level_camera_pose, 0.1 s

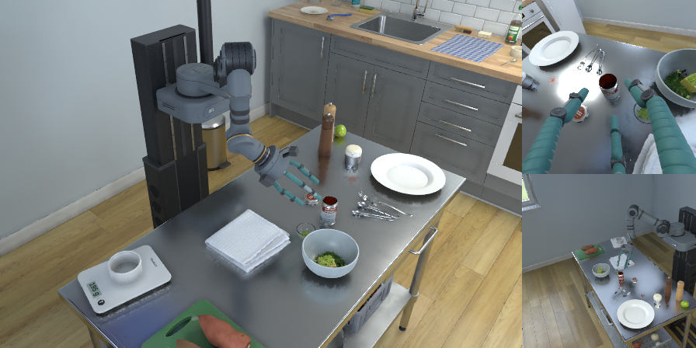R 172 898 1180, 76 65 -1, 32 -38 -87, 82. Base. Camera 1009, 1 57 82, 100 -1 0
R543724545576565499532462413082 B500500500

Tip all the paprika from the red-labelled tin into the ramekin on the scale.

R547730545576566499532462413083
